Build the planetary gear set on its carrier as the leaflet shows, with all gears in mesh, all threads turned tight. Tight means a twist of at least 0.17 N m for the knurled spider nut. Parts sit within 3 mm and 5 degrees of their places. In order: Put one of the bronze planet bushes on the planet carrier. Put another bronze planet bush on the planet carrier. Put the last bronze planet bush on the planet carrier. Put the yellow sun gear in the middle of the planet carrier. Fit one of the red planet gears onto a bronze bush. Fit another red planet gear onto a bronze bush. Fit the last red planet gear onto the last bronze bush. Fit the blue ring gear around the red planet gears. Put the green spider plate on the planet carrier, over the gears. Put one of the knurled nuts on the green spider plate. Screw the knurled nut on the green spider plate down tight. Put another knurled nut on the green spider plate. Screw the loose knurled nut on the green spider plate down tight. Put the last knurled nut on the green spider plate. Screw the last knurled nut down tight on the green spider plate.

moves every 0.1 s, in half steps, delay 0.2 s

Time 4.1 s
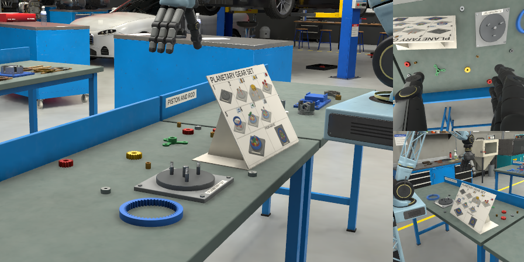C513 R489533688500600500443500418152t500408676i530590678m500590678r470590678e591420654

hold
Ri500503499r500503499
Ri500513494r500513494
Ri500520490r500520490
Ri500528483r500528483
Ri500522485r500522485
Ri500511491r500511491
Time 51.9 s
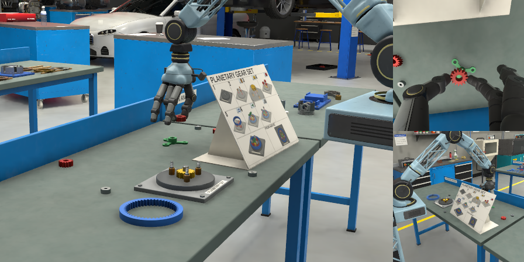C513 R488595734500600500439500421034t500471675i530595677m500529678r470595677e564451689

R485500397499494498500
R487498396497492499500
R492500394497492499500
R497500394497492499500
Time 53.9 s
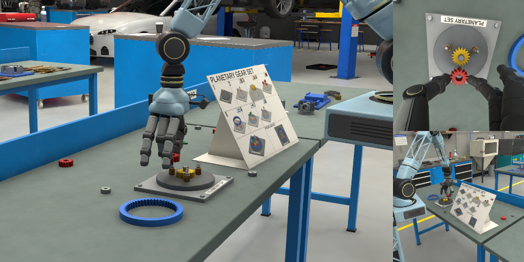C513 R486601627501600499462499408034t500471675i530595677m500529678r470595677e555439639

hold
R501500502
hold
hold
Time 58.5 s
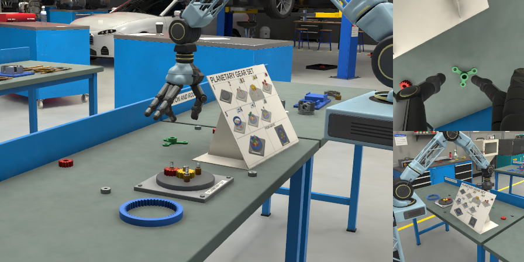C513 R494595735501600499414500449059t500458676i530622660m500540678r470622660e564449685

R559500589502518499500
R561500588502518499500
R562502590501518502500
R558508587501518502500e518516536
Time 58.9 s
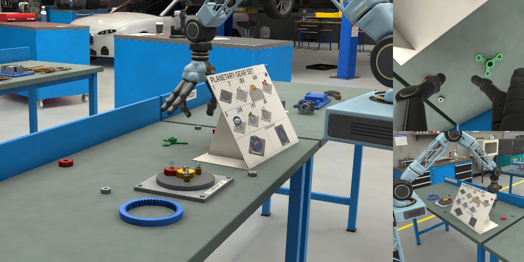C513 R507595755501600499408500461059t500458676i530622660m500540678r470622660e570450693

R557520585502518499500
R551532577502516499500
R539538559502512499500
R525534536500508500500
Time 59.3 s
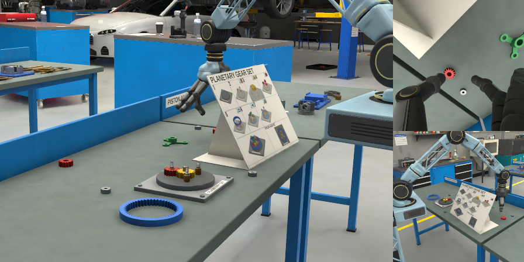C513 R520598773501600500404500474059t500458676i530622660m500540678r470622660e574454701

R510520515
R502506504503502501500
hold
hold
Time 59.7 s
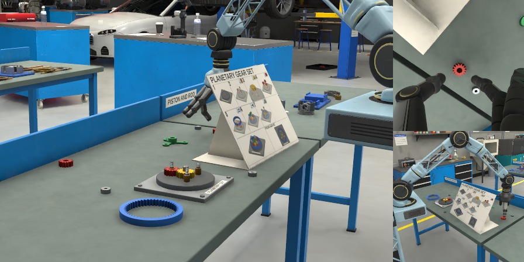C513 R525604780500600499402500479059t500458676i530622660m500540678r470622660e575460708

hold
hold
R498524501500502500500t500503500i500503497m500497500r500503497
R496548502498506501500t500505500m500495500
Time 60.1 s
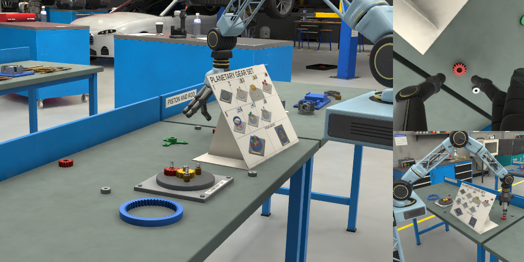C513 R525604780500600501402500479059t500458676i530622660m500540678r470622660e575459707

R496558502
R499548498t500505500m500495500
R501528497t500505500m500495500
Rt500505500m500495500
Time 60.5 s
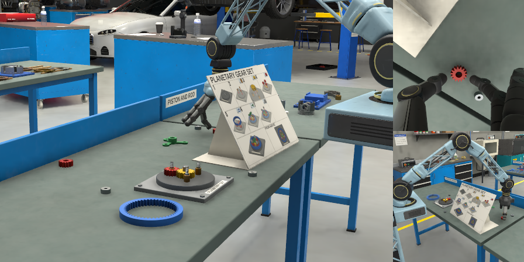C513 R524613780500600499402500482051t500462676i530621660m500536678r470621660e573464710

R500500500t500505500m500495500
Rt500505500m500495500
Rt500505500m500495500
Rt500505500m500495500
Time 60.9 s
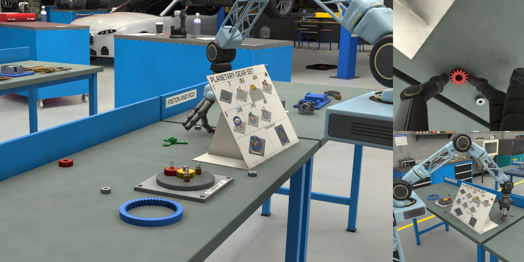C513 R524616780500600500402500482040t500467676i530621660m500530678r470621660e572466711

Rt500503499i500503497m500494498r500503497
Rt500507498i500499500m500488496r500499501
Rt500511497i500495504m500482494r500495504
Rt500511497i500494505r500493506
Rt500509498i500495504m500488497r500492506
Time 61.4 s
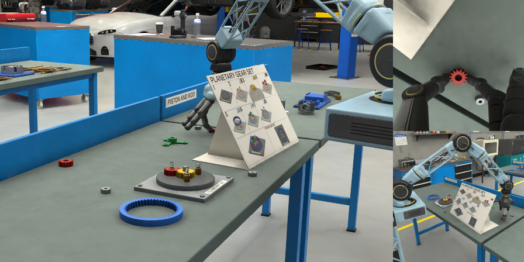C513 R524616780500600500402500482036t500469676i530619662m500528678r470620661e572466711

Rt500506499i500496503m500493499r500493505
R500496500500500500500
R499474498
R497446495t500505499
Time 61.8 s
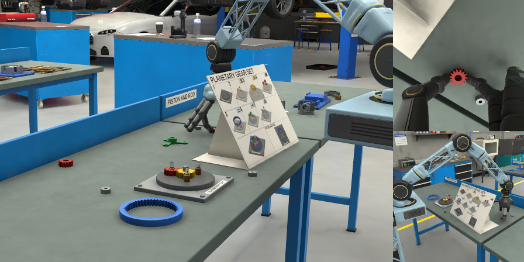C513 R524616780500600500402500482035t500469676i530611668m500528678r470610669e572466711

R490422480500498500500t500505498m500490497
R481414463r500503498
R466432439500498500500t500507498i500499501m500489496
R458456418500496500500t500508498m500487496r500502498
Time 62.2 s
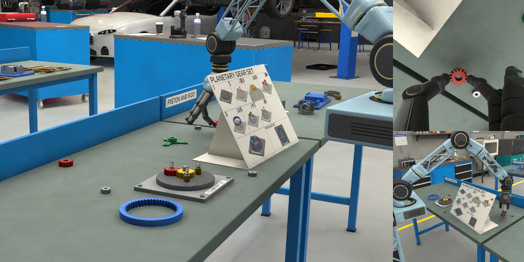C513 R523606778500600500402500481036t500469676i530610669m500528678r470606672e574460707

R452482408499496498500t500509498m500486496
R451494406t500511497m500484495
R451500404499498498500t500512496i500499500m500483494
R451498404500496500500
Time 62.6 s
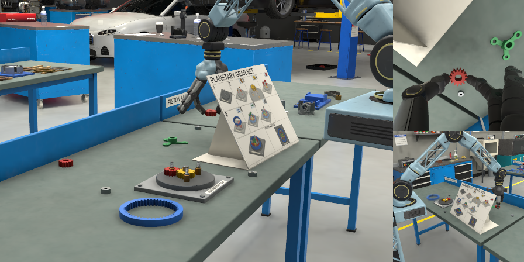C513 R514595762500600500402500479035t500469676i530608670m500527678r470604673e573450696

R449498405t500511497i500498501e472486449
R449498405498498501500i500494503m500482494e471488448
R450500402497498499500e473492451
R451500404499496498500
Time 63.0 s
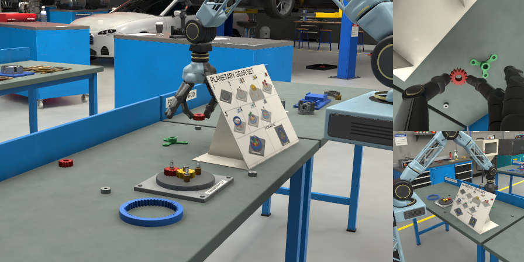C513 R504595742500600501403500477034t500470675i530607671m500528678r470602674e567447685

R451500404500496500500i500495503
R452500403
R458500400498498501500
R466498398498496501500
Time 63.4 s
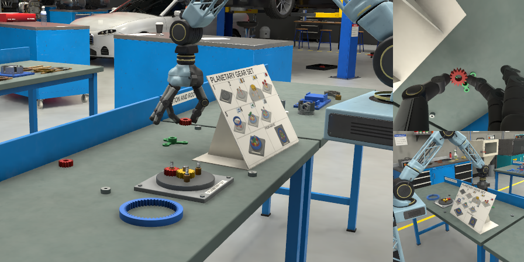C513 R492595721501600500403501475034t500470675i530601674m500527678r470602674e561445674

R477498395500496500500
R490498393
R502500391500498500500
R510500393498496501500
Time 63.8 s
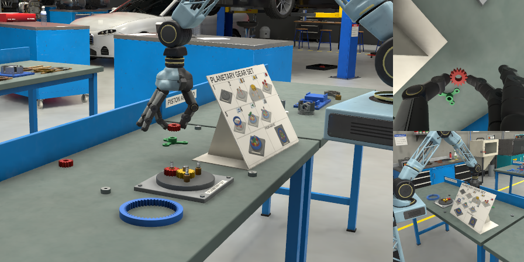C513 R485595699500600500404500473034t500470675i530598676m500527678r470602674e558443663

R518498394
R519498393500498500500
R519500393499496498500
R519500393
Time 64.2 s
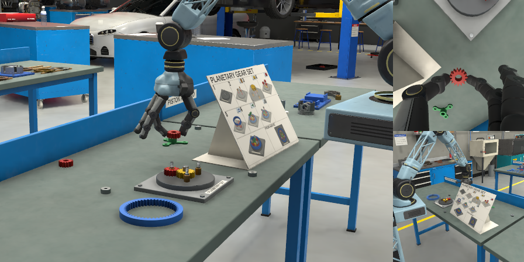C513 R486595676500600500404500471034t500470675i530598676m500527678r470602674e559438652

R518500394499498498500
R518498392500496500500
R518498392e509488439
R520498395
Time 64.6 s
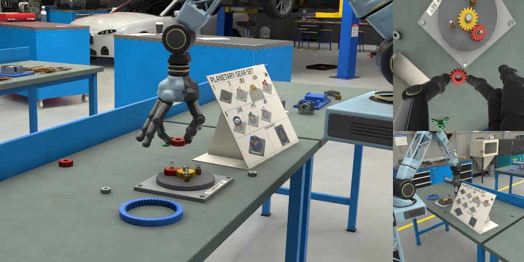C513 R490596652501600500405501469034t500470675i530598676m500527678r470602674e560435640

R519500393499498498500
R518504396499496498500
R515514407
R514524423498498501500
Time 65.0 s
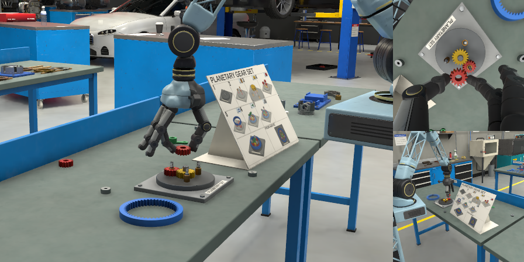C513 R494595629501600500405501467034t500470675i530598676m500527678r470602674e562433627

R508536455
R504538487
R501524502
hold
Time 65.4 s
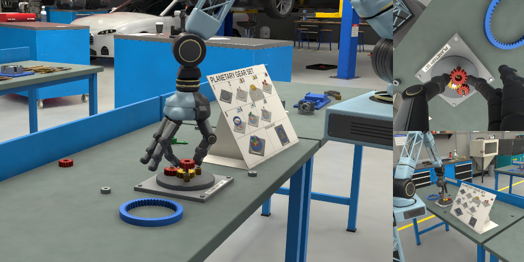C513 R497600613501600500406501466034t500470675i530598676m500527678r470602674e560434619

R500498500
hold
hold
R501500502492500497500
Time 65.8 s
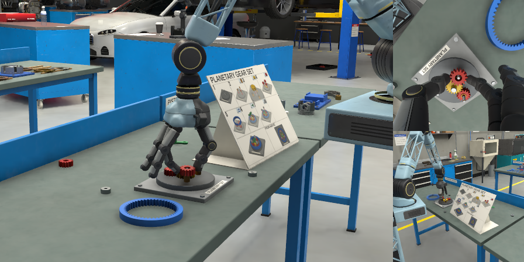C513 R497604613501600500406501466034t500470675i530598676m500527678r470602674e558436619

R500502504485498497500
R499504507487500497500
R501504502
R501506497498500501500
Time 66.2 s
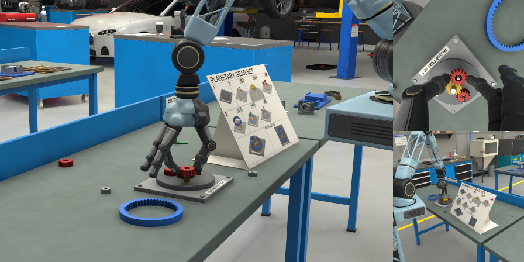C513 R497604613502600495406500465034t500470675i530598676m500527678r470602674e557437624

R500510500
R499514503
R500514500
R502514499
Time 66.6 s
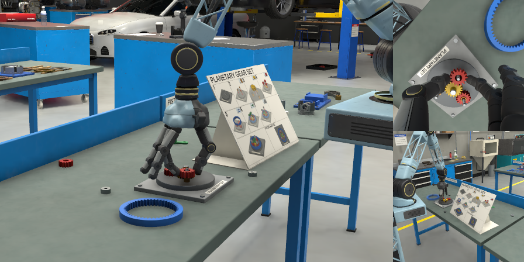C513 R497606613502600492406499466034t500470675i530598676m500527678r470602674e556438627

R503512501
R501508502
R500502500
hold
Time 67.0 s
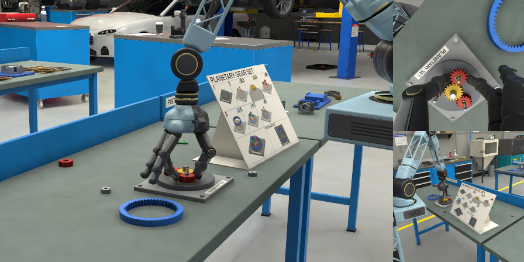C513 R497609613502600492406499466034t500470675i530598676m500527678r470602674e553440627

hold
Rt500505499m500491498r500503498
R500500500t500499500m500499500r500501500
Rm500501500
Rt500499500r500501499
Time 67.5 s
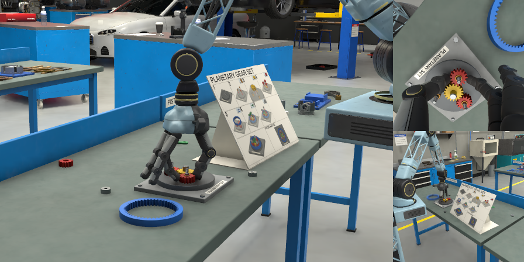C513 R497609613502600492406500466035t500470675i530598676m500528678r470602674e553440627

Rt500499500m500500499
R498494501t500498500i500502499m500501500
R495472503t500494500i500506497m500505500r500503498
R487446509500498500500t500490500i500514491m500509500r500514491
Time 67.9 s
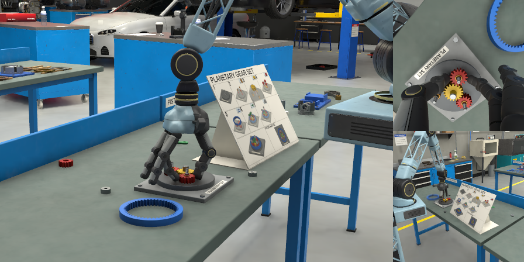C513 R497609613502600492406499466038t500468675i530598676m500530678r470602674e553440627

R464438521502490499500t500491500i500519488m500509500r500515490
R437446535503482501500i500518487r500516488
R419470544502476499500i500513490r500511491
R414488547502472499500i500508494r500505496
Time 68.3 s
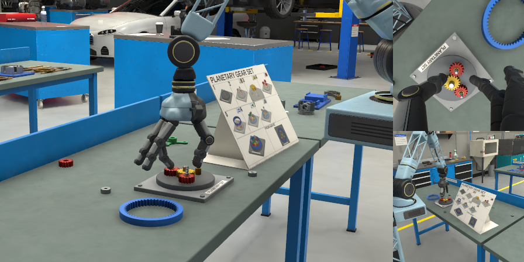C513 R493599615502600493407499463053t500461676i530610668m500537678r470613667e558436628

R411498550503472501500r500505496
R411500550502472504500i500502498r500503497
R410500548502472504500e456544525
R410500548501472502500i500502498r500503497e457546522
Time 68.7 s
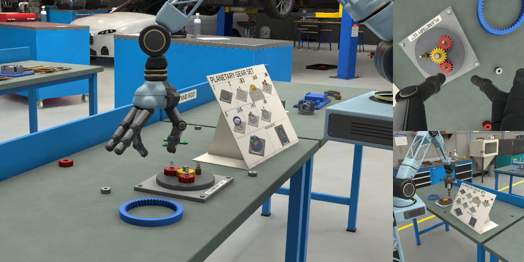C513 R475595625504600495416500445058t500458676i530624658m500540678r470622660e552441635

R411500546503472501500i500504496r500504496e457550526
R413500549504472503500i500504496e458552528
R411500550502472504500r500505496e460554527
R410500548502472504500i500504496
